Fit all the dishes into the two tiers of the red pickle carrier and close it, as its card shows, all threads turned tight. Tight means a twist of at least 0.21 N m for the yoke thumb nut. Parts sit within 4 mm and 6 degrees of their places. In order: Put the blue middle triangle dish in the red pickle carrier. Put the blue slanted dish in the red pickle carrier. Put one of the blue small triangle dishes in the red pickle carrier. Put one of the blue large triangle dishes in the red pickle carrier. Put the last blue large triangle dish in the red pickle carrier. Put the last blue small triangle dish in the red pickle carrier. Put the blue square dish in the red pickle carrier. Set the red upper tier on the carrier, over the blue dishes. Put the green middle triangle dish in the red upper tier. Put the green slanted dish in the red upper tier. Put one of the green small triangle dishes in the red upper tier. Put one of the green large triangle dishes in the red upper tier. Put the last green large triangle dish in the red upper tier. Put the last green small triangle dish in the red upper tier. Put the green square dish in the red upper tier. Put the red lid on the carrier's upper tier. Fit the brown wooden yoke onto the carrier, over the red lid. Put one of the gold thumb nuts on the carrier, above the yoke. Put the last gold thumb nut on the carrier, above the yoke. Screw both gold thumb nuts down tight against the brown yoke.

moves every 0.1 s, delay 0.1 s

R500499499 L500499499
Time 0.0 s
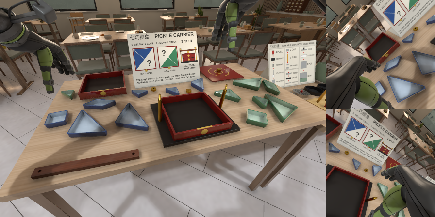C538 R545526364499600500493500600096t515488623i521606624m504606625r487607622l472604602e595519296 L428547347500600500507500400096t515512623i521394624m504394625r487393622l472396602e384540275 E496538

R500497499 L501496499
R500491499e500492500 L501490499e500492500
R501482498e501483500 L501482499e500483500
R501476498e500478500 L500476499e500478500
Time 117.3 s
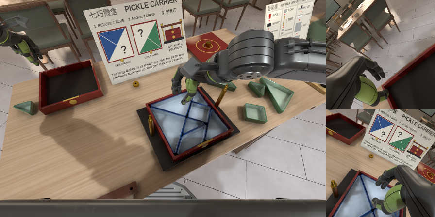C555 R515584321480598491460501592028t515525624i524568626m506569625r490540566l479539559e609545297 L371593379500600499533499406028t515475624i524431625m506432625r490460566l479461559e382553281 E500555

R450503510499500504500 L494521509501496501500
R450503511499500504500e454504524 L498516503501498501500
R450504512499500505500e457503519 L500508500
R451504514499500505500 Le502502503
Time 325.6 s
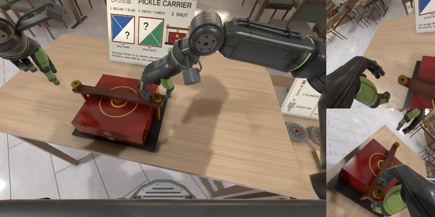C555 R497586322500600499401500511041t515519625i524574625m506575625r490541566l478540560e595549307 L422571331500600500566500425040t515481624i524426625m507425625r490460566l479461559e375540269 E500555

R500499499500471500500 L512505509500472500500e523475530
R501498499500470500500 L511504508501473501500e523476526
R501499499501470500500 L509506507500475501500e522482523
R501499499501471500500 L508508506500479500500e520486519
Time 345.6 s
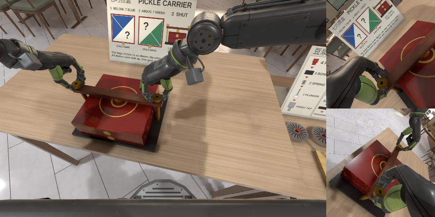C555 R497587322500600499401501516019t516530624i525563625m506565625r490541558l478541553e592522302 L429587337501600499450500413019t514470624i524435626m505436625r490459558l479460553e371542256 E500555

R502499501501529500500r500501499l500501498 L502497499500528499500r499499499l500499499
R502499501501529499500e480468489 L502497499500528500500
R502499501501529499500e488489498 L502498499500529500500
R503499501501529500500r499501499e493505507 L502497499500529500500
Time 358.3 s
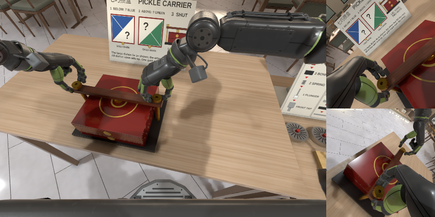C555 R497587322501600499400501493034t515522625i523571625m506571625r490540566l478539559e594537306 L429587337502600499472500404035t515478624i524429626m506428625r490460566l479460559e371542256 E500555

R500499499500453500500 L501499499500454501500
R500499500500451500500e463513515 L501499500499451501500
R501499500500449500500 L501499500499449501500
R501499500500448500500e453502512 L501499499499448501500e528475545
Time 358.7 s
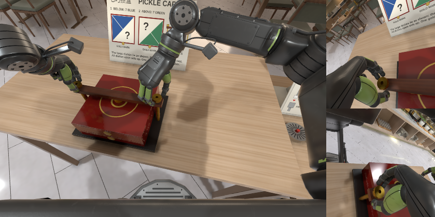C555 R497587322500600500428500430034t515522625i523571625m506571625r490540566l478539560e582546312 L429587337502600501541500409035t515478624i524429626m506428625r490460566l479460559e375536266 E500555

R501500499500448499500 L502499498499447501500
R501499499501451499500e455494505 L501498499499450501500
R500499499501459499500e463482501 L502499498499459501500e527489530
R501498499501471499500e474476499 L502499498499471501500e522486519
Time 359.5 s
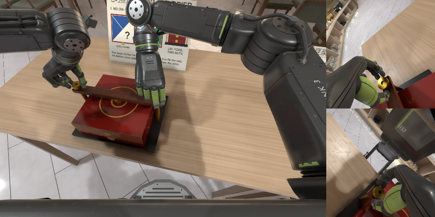C555 R497587322500600500515500401034t515522625i523571625m506571625r490540566l478539560e557541316 L429587337500600501598500480035t515478624i524429626m506428625r490460566l479460559e393524288 E500555

hold
R501499499501501500500t500503500i500499501m500498500 L501499499500501500500t500498500i500503500m500502500
R501499499501502500500t500506500i500497501m500495500 L501499499500502500500t500496500i500506500m500505500
R501499499500504500500t500506500i500496500m500495500 L501498499500503500500t500496500i500506500
R501499499500506500500t500505500i500494500m500495500 L501498499500506500500t500496500i500506500m500505500
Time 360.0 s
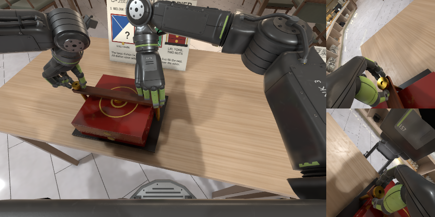C555 R497587322500600500512500401028t515526625i523569626m506568625r490540566l478539560e557541315 L429587337500600501597500477028t515476624i524432626m506431625r490460566l479460559e393524288 E500555

R501499499500514500500t500505500i500494500m500499500e511498499 L501499499501515500500t500496500i500501499m500505500
R501499499500525500500t500500499i500494500 L501499499501525499500t500496500m500505500
R502500499501538500500t501511497i500495498m500494498r500500499l500500499 L501499498500537499500t500495499i499505499m500502499e477506473
R501500499501547501500t503523492i498490496m499487495r500500497l500500497 L501499499500547500500t501484495i498512497m500507496r500500498l500500498
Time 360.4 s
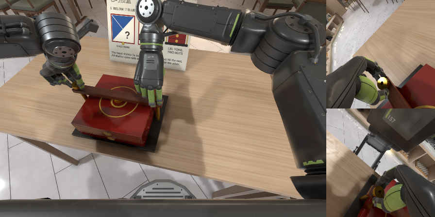C555 R497587322501600500484500401024t515527625i524565626m506568626r490540566l478539560e562540315 L429587337501600501587500451024t516473625i524434625m506435626r490460566l479460559e389526284 E500555

R501500499501552501500t504532487i498486494m499484493l501500497e546494491 L501499499501552500500t501473490i498516496m500513494r500500497
R501500499500551501500t504530488m499484493r500500497 L501498499501552499500t501471489i498517495m500514494r500500497l501500497
R501499499500550501500r500500497l501501498e540486485 L501498499501550499500i497517495m500515494r500500497
R501499499501548501500r500500497l501500498 L501498499501547499500t502472489r500500497l501500498
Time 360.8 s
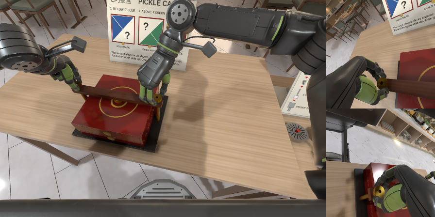C555 R497588322501600500420501440020t515530624i525564625m505566625r490540563l479540556e581538312 L429587337501600500528499404020t516471624i525436626m506435625r490460563l479460557e376533267 E500555

R501499499501546501500r500500497l500500498e525475483 L501498499501545499500r500500497l500500498
R501499499500543501500i497486495r500500497l500500498 L501498499501543499500r500500497l500500498
R501499500500539501500e504457482 L501498499501540499500
R501499500500534501500r500501497l500501498 L501498499501534499500r500499498l500499498
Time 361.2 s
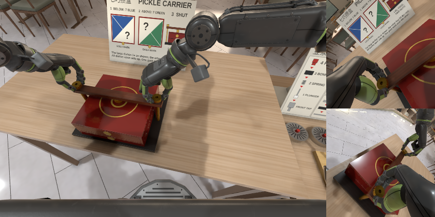C555 R497588322501600500400501503019t515530624i525564625m505565625r490540559l479540554e592527304 L429587337501600499463500407020t515471624i524436626m507435625r490460559l479460554e371541256 E500555

R501498500500530501500e484452482 L501497499501530499500
R501498500500529500500 L501498500500528500500
R501498500500529500500i496485495r499501499l500501499e477464486 L501498500500528500500t502475491i498514495m499514494r500499498l500499498
R501499500501528500500e486486495 L501498499501528500500t502480493i499512496m499511495
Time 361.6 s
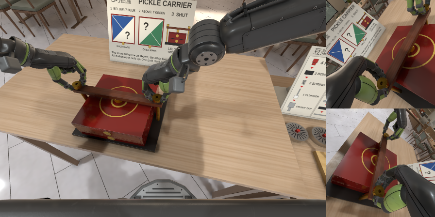C555 R497588322501600499412501547019t516530624i525565625m505565625r490541557l478541552e586506296 L429587337501600498426500433020t515471624i524436626m507435625r490459558l479459552e371542258 E500555

R502499500501527500500e494503505 L501498499501527500500r500499499
R502498501501529500500m501486494r500502499e496512511 L501498499500528501500i498511496r499498499
R502499501500537500500e485510513 L501498499500535501500
R502498501500546500500 L501498499501545500500
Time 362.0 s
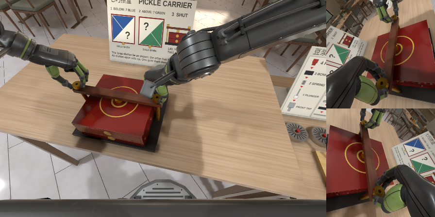C555 R497588322500600499439501579020t517530624i524565625m506565625r490543556l478542551e583505297 L429587337500600498404500470020t515471624i525437626m506435625r490457556l478458551e374540264 E500555

R502498501501551500500 L501498499501551500500e521494540
R502498501501552499500 L501498499500552500500
R502498501501553499500t500530488m500487495e446491500 L502498499500552500500e528495540
R502497502501552499500 L502498499500551500500
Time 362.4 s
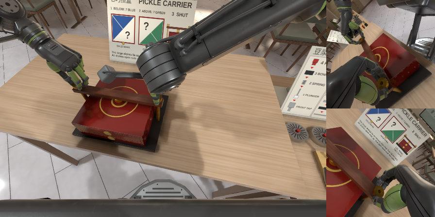C555 R497588322499600499510501599020t517529624i524564625m506564625r490543556l478542551e566503300 L429587337500600498410500545020t515471624i524437625m506435625r490457556l478458551e383538281 E500555

R503497501501545499500e465510507 L502498498500543500500t501478492i498512496
R503498500501535499500e482523515 L502498498500533501500t502475491i498513496m500513494
R503498500500521499500e492520513 L502498498500520501500t502472490i497514496m500514494
Lt502471488i497515495m500515493
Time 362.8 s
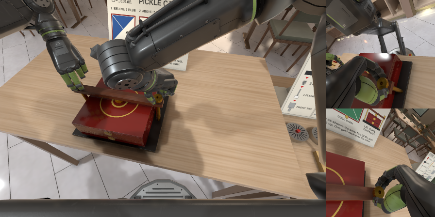C555 R497588322499600500564500577020t514529624i523563625m507565625r490543556l478542551e551506302 L430587337499600499450501587020t516472624i525437625m506436625r490457556l478458551e393537293 E500555

L501498498
L501498498501500500500
hold
R501499499500500500500
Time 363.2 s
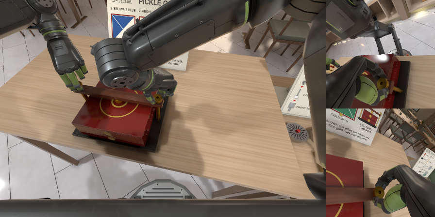C555 R497588322500600500566500575020t514528624i523563625m507565625r490543556l478542551e551508304 L430587337499600499453501588020t515472624i524437626m507436625r490457556l478458551e394537293 E500555

hold
R502499499
hold
R501499499500500500500t505531488i498487496
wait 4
R503498500500499500500t503518495i499493498m499492497 L501498499500499501500t501483495i499508498m499508497
R504498500499498499500t500502500i500499500m500499500 L501498499500498501500t500498500i500501500m500501500
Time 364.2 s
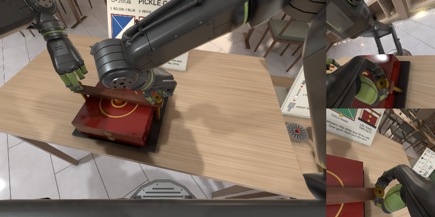C555 R496588322499600500567500575020t514529624i524563625m507565625r490543556l478542551e550509304 L429587337499600499453500588020t515472624i524437626m507436625r490457556l478458551e394537293 E500555

R504498500499497499500t500498500i500502500m500502500 L501498499500496500500t500502500i500498500m500498500
R503498500500494499500t499497499i500504500m501505500 L501498499500493500500t500504500i499496500m501496500
R502499499500485500500t500496499i500508500m500508500r500499502l500499501 L501499499500485500500t500506499i500492499m500494499r500501502l500501501
R501499498499475500500m500505500r500498504l501498503 L501499499500475500500t500505500i499492500m500494500r500502504l500501504
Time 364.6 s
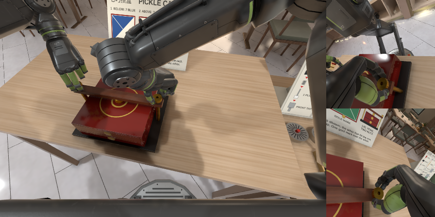C555 R497588322500600500562500578027t515523625i524565625m507567625r490543556l478542551e552508304 L429587337499600499448501585026t515475624i524435626m507433625r490457556l478458551e393537293 E500555

R501499497499463500500r500497505l501497504 L501498498500463501500t500502500i500496500m500497500r500501503l500501503e480500477
R501500498499453500500r500499506l501499505e541502499 L500498498500453501500r500501506l501501505
R501500498499449500500t500501500 L500498499500449500500i500501500m500501500
R501500498500448500500r500500504l500500502 L500499499500448500500r500500504l500500503
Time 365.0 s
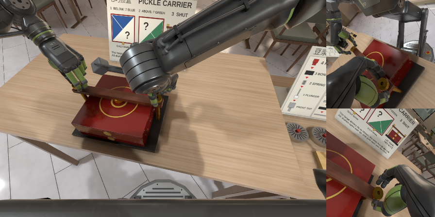C555 R497588322500600499514501599035t515521624i524571625m507572625r490540561l479539556e564508304 L429587337499600498412500548035t515479624i524428626m507428625r490459560l478460555e385538283 E500555

R501500498500449500500l500500502e550516496 L501499499501448500500t500499501r500500502l500500502
R502500499499451500500r500500502e543514493 L501498499501450500500r500500502
R501499499499456501500r500500501l500500502e532508492 L501498499501457499500
R501499499499462501500 L501498499500463499500l501500501
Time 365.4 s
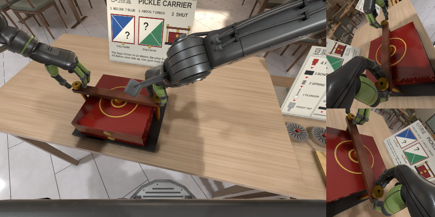C555 R497588322501600500442501581035t515522624i524572625m507572625r490540565l479539559e585514302 L429587337500600498404499473034t515478625i524429626m507429625r490459565l478460558e374540266 E500555

R500499500499465501500 L501499499500465500500r500501501
R500500500499466501500e514526505 L501499499500466500500
R501499500500467501500e513541510 L501499499500466500500
R501499499500466500500e507551514 L501499499500466500500l500501500
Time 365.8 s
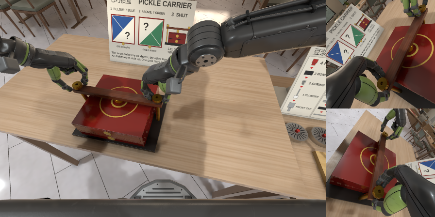C555 R497588322501600499408501539035t515522624i524572625m507572625r490540566l478539560e593521302 L429588337501600499432500427034t515478625i524429626m507429625r490460566l479460559e371542257 E500555

R502500499500464500500e499550514 L502499499500464500500
R501500499500460500500 L501499498499461500500
R501500499500457500500 L501498499499458501500
R500499499500454500500 L501499499499454501500
